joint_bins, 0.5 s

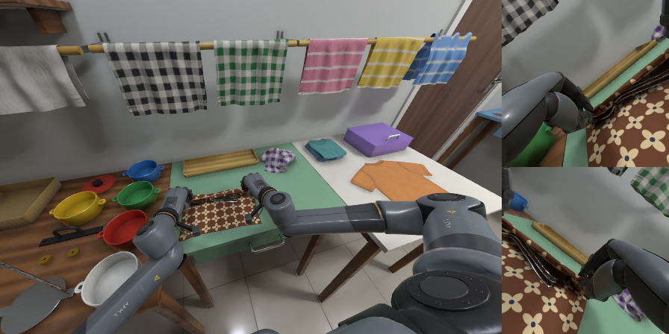R joints 34 70 -70 122 -24 -50 103, 569 -143 823, 53 10 -84, 83 11 54, 0, tips 17 43 121, 24 55 124, 6 53 122, -14 43 56. L joints 13 37 -44 115 -22 -48 63, 582 77 820, 54 -12 -83, -82 17 -55, 0, tips 18 -43 122, 24 -57 124, 6 -53 123, -14 -43 56. Torso joints 554. Base. Head -17 40. Camera 131 -25 1319, 73 -23 -64, -30 -95 0

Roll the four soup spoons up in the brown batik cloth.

127 128 128 128 127 128 128 0 127 120 134 128 133 131 128 132 131 128 127 130 128 128 128 127 128 129 128 0 127 136 134 129 123 131 128 124 131 128 128 130 128 128 128 128 128 128
